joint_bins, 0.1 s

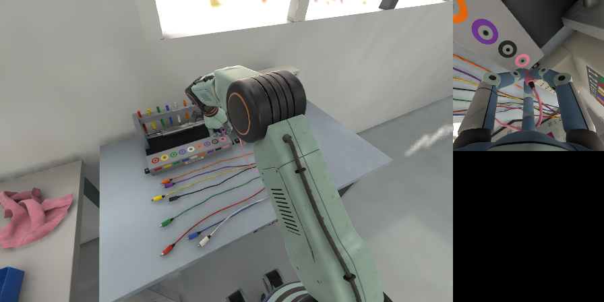R joints -2 37 72 -27 57 88, 617 -68 95, 13 -37 -92, 28 -88 39, 10, tips 0 -14 145, 11 5 144, -12 7 145. Torso joints 233. Base. Camera 48 177 631, 62 -29 -73, -42 -91 0

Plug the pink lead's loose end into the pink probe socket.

128 128 128 128 128 128 0 128 128 128 128 128 128 128 128 128 128 128 128 128
